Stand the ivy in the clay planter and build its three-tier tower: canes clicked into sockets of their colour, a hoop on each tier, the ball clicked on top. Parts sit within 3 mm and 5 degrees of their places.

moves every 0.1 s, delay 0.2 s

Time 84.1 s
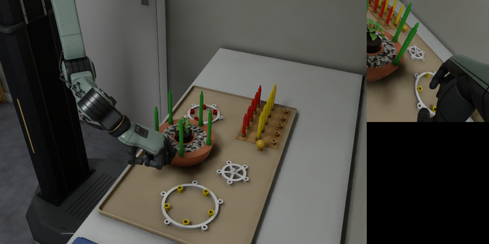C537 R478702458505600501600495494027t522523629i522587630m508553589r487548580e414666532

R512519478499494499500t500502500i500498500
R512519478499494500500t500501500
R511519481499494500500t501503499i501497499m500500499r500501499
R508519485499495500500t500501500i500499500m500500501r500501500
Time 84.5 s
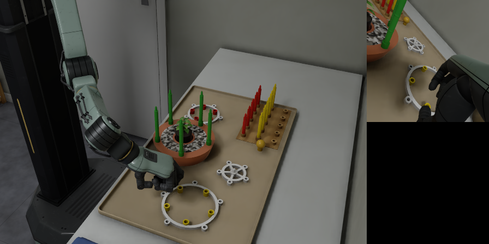C537 R484712446505600501600494506022t522527629i523583630m508553589r487548580e419658518

R505512492t500502500i500498500m499500500
R502503498i500501501m500500501r500500501
hold
hold
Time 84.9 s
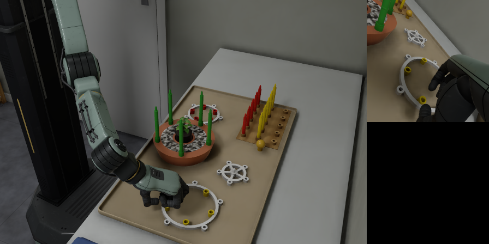C537 R487720439505600502599495513019t522529629i523582630m508553590r487549579e423650508

Rt500499500
hold
hold
R500500500
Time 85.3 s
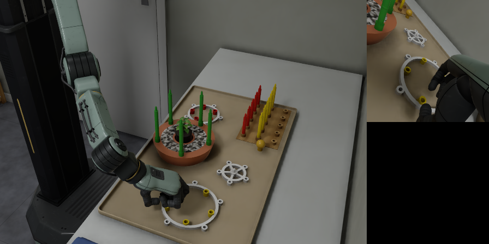C537 R487720439505600501599495513018t522530629i523582631m508553590r487549580e423650508

hold
hold
R500506500500499499500
R500512501
R500512501
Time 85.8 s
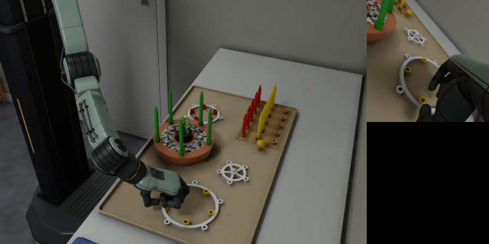C537 R487720439506600501599494513019t522530629i523582631m508553590r487549580e423650508

R500510500
R500509500
R500508500
R500505501
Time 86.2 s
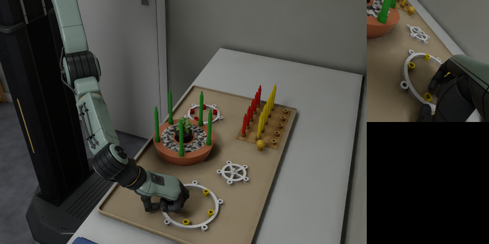C537 R487725439506600501599494514019t522530629i523582631m508553590r487549580e424649507

hold
R500500500
Rt500501500i500498500
Rt500505500i500495500
Ri500495500
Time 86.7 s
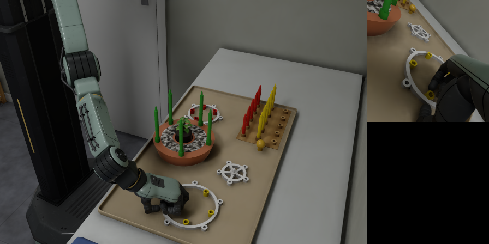C537 R487727439506600501599494514019t522529628i523582631m508553590r487549580e424648506

Ri501495500
Rt500502500i501495500
Rt500502500i501495500
Rt500498500i500499499
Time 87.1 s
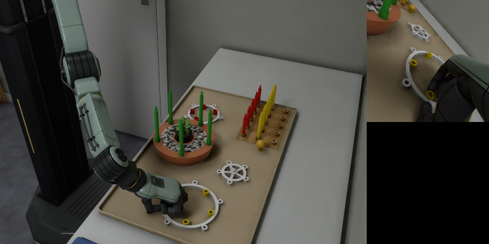C537 R487727439506600501599494514011t522534629i524576631m508553590r487549580e424648506

Rt500501499i500497498m500500498r500500499
Rt501504498i501495497m500499496r500500496
Rt501507497i501494497
R500499500t501505498m500500496r500500496
R500496500t500506498i501492497m500500496r500500497
R500491500m500500496r500500497
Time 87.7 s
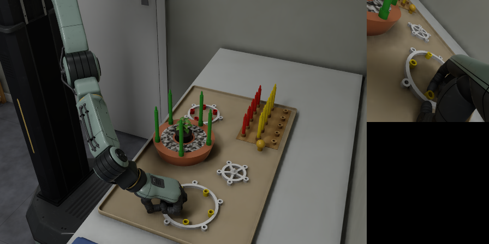C537 R487727439506600501599494514008t523536628i524574630m508552587r487549577e424648506

R500487500t500503499i501494498m500500496r500501497
R500485501t500501500i501496499m500500496r500501497
R500485501r500501497
R500487500t500502499i501495498m500501498
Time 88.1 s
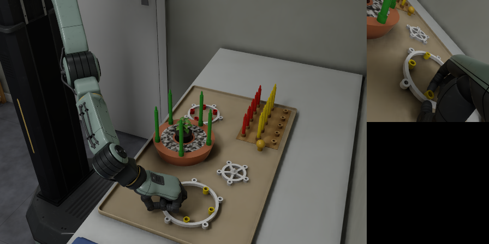C537 R487724439506600501599494514008t523536628i524574631m508552581r487549573e423649507

R500492500t500503498i501494497m500501498r500501498
Rt500504498i501493497m500501498r500501498
Ri501493496m500501498
Rt500505498i501492496r500501499
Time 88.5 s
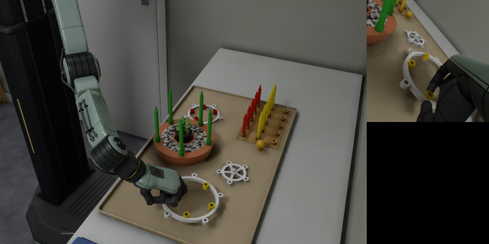C537 R487718439506600501599494514009t523536628i524574631m508553578r487550569e423650509

R500497500
R502484504500502500500
R504471509500505499500
R505462513499506499500
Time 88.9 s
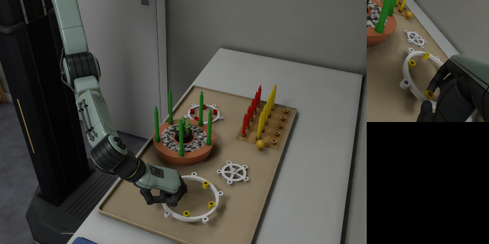C537 R487718440506600501599494514009t522536628i524574631m508554576r486552568e423650509

R506458515500507499500
R507455517500507499500
R508453518500508499500
R508452520500509500500
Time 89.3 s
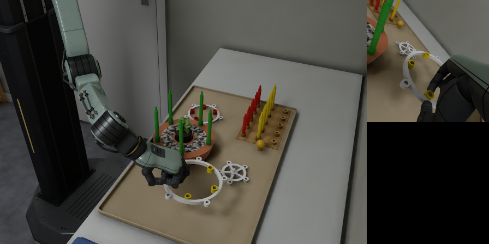C537 R489702444507600499600493505009t522536628i524574631m508554576r486552568e421656517

R507452524501509500500
R506455528500510499500
R504461533500513498500
R502469540500515498500
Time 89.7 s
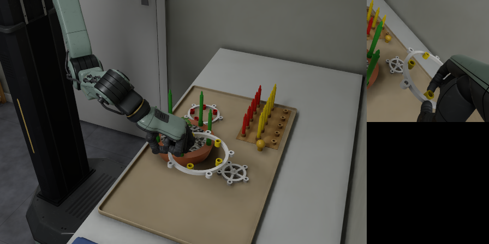C537 R492681454508600497599492491009t522536628i524574631m508554576r486552568e422660523

R499479547500516499500
R496489552500514499500
R493498553500509499500
R490505552500505499500
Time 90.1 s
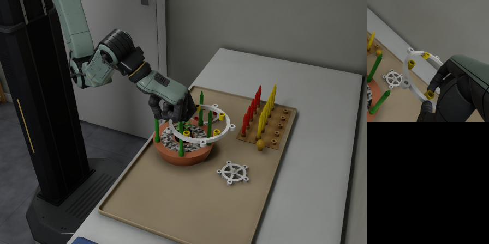C537 R493667471509599494595489469009t522536628i524574631m508554576r486552568e421666536

R488510551
R487513551500501500500
R486514549
R488516541
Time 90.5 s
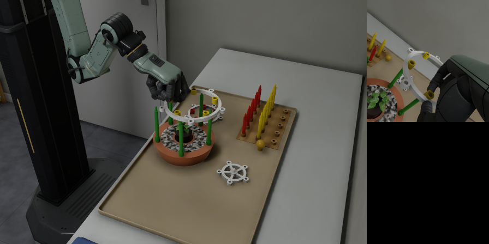C537 R489668494510599492591487460009t522536628i524574631m508554576r486552568e411672555

R492517528501500500500
R496514515
R499507505
R500502501t500504498i501493497
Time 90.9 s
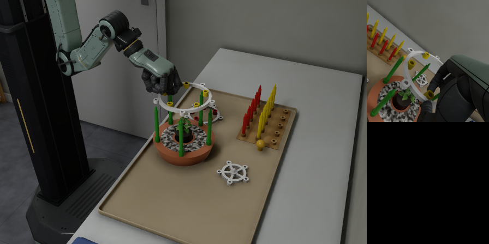C537 R484675512510599492590487459009t522536628i524574631m508554576r486552568e398674570

Rt500502499i501495498
Rt500501499i501496498m500500501
R500501500r500499501
R500504500502501501500m500499502r500499502
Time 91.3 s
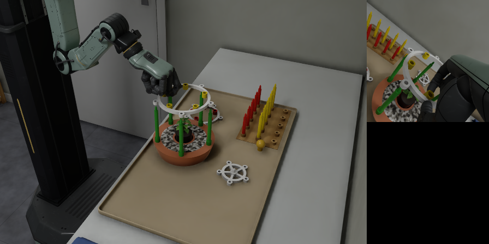C537 R483677514510599492590488459009t522536628i524574631m508554576r486552568e396674572

R501507500502502502500
R501507500
R500506500500500501500
R500506500
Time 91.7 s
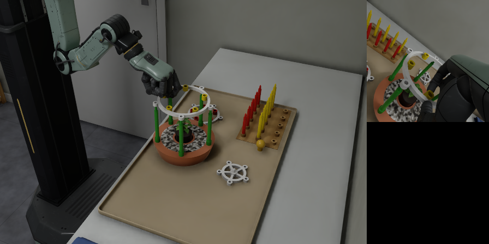C537 R483679514508599494590490458009t522536628i524574631m508553578r487551569e396674572

R500508500501500501500
R500509500501500502500
R500507499
R500503500
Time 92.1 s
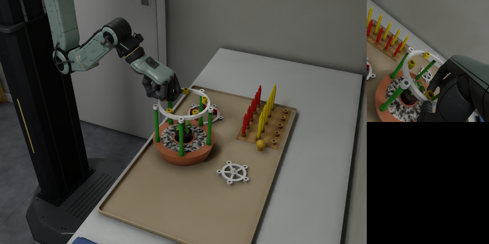C537 R483682514507600495590492457009t522536628i524574631m508553578r487551570e395674572

Rt500502500
Rt500503499i501494498m500501499r500500499
hold
Rt500502499i500497499
Rt500499500i500500501m500499501r500500501
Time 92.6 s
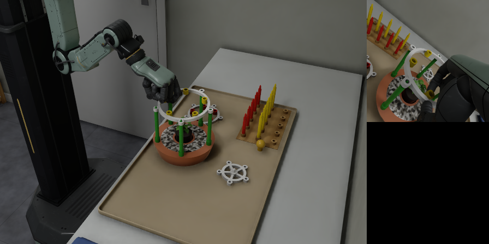C537 R483683514506600495590493457009t522536628i524574630m508554577r487551569e396674572

Ri500501500
Rt500498500
Ri500501499
Rt500498500
Rt500495500i499505500
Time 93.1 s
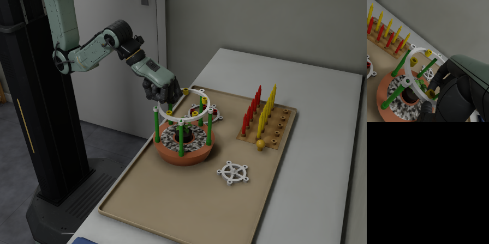C537 R483684514506600495590493457011t522534628i524576630m508553578r487551570e395674572

Rt500494500i499507500m500499505r500498505
Rt500497501m500500507r500499506
Rt500500501m500500507r500499506
R500493500m500500506r500499505
R500481500
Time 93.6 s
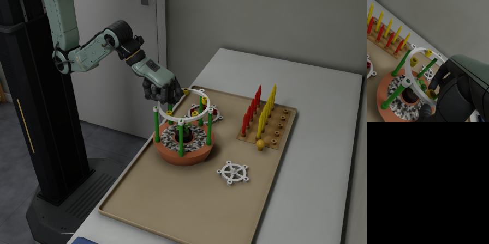C537 R483684514506600495590493457019t522529628i523582630m508552583r487549574e395674573

R500475500
R500477500m500500501r500500501
R500483500
hold
